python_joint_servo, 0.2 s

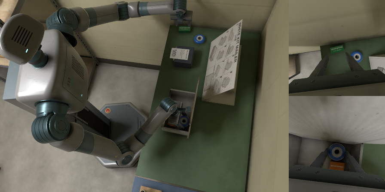R joints 21 10 -43 92 9 -93 58, 565 -87 29, 25 -7 -97, -27 -96 0, 70. L joints 30 40 -23 79 30 -95 84, 620 530 121, 6 25 -97, 97 -25 0, 70. Torso joints 911. Camera 573 -472 1483, -15 36 -92, 98 -3 -17
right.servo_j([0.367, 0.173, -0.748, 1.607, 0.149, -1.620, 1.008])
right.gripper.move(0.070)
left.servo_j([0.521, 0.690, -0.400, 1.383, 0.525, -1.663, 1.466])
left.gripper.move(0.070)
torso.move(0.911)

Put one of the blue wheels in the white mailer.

right.servo_j([0.363, 0.175, -0.748, 1.597, 0.148, -1.605, 1.006])
right.gripper.move(0.060)
left.servo_j([0.531, 0.655, -0.394, 1.201, 0.484, -1.539, 1.461])
